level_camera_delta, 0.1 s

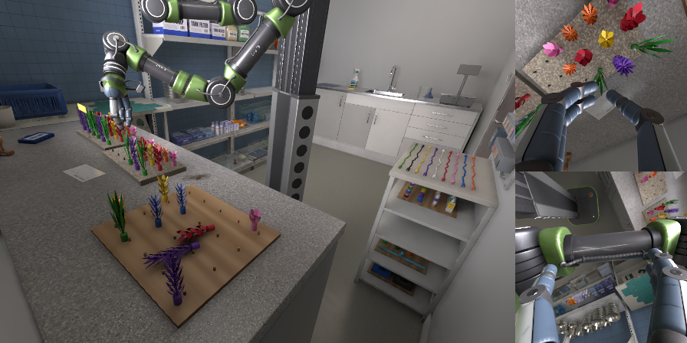R -243 -226 1255, 0 100 0, -91 0 -42, 126, tips 0 -75 146, 12 74 147, -12 74 147. L -434 242 784, 0 100 1, 13 1 -99, 13, tips 0 16 145, 12 -14 147, -12 -15 147. Base. Camera 1324, 3 45 89, 100 -6 0

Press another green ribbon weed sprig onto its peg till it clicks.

R500500500 L500502500500500500490t500495500i500506500m500506500 B500500500
